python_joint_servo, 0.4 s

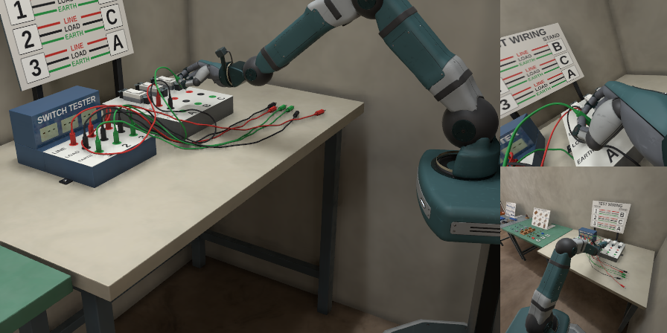R joints 24 37 95 -27 71, 762 -267 140, 89 23 -40, 29 -95 10, 1, tips 18 36 106, 18 58 108, 6 45 63. Torso joints 477. Base. Camera 374 1338 667, 11 -90 -43, -99 -12 -1
arm.servo_j([0.413, 0.650, 1.654, -0.473, 1.236])
arm.gripper.move(0.001)
arm.move_thumb(0.018, 0.036, 0.106)
arm.move_index(0.018, 0.058, 0.108)
arm.move_middle(0.006, 0.045, 0.063)
torso.move(0.477)
base.move(0.000, 0.000, 0.000)

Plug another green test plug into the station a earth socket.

arm.servo_j([0.423, 0.811, 1.613, -0.698, 1.449])
arm.gripper.move(0.000)
arm.move_thumb(0.021, 0.053, 0.095)
arm.move_index(0.022, 0.042, 0.098)
